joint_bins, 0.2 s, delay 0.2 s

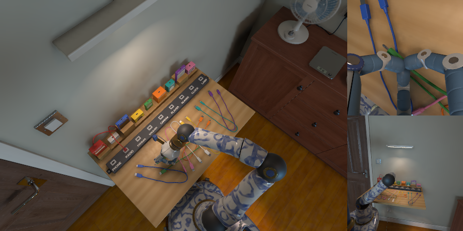R joints 97 45 97 122 -18 58 113, 403 -30 48, 13 49 -86, -22 -84 -50, 1, tips 0 -9 130, 8 2 133, -9 2 133. Torso joints 396. Base. Camera 236 71 1052, 26 -29 -92, -73 -68 0

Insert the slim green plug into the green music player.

142 133 143 119 140 141 123 0 128 130 127 127 127 127 130 128 127 128 128 128 128
